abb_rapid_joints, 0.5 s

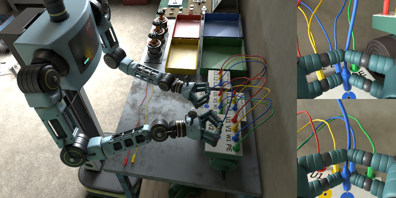R joints 10 21 -19 100 -13 -15 127, 644 -177 239, 98 22 0, 22 -98 -3, 0, tips 19 -5 108, 19 7 108, -19 11 108, -19 -12 108. L joints 3 -2 -19 83 -2 2 85, 605 43 126, 94 -33 -2, -33 -94 -11, 0, tips 19 4 108, 19 -8 110, -19 -11 108, -19 11 108. Torso joints 782. Base. Camera 539 -645 894, -20 63 -75, 97 20 -9
T_ROB_R: MoveAbsJ [10.0,21.0,-18.9,100.4,-13.4,-15.5,127.4], vmax, fine, tool0;
T_ROB_R: g_MoveTo 0.0;
T_ROB_R: Set_thumb [18.6,-4.8,108.2];
T_ROB_R: Set_index [18.6,7.0,108.3];
T_ROB_R: Set_middle [-18.6,11.0,107.6];
T_ROB_R: Set_ring [-18.6,-11.7,108.1];
T_ROB_L: MoveAbsJ [3.1,-1.9,-19.3,82.9,-2.1,2.4,84.9], vmax, fine, tool0;
T_ROB_L: g_MoveTo 0.0;
T_ROB_L: Set_thumb [18.6,4.2,108.4];
T_ROB_L: Set_index [18.6,-7.6,109.6];
T_ROB_L: Set_middle [-18.6,-11.3,108.3];
T_ROB_L: Set_ring [-18.6,11.0,107.9];
Set_torso [782.2];
Set_base [0.0,0.0,0.0];

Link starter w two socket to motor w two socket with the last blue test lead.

T_ROB_R: MoveAbsJ [8.9,18.9,-17.9,97.6,-15.0,-12.2,126.7], vmax, fine, tool0;
T_ROB_R: Set_thumb [18.6,4.0,100.6];
T_ROB_R: Set_index [18.6,-7.2,96.5];
T_ROB_R: Set_middle [-18.6,-1.4,97.7];
T_ROB_R: Set_ring [-18.6,1.9,97.2];
T_ROB_L: MoveAbsJ [3.7,-2.1,-19.1,78.7,-1.8,6.0,84.7], vmax, fine, tool0;
T_ROB_L: g_MoveTo 0.5;
T_ROB_L: Set_thumb [18.6,-5.1,101.0];
T_ROB_L: Set_index [18.6,7.3,96.2];
T_ROB_L: Set_middle [-18.6,2.3,97.5];
T_ROB_L: Set_ring [-18.6,-2.0,97.0];
Set_base [-0.1,0.0,0.0];
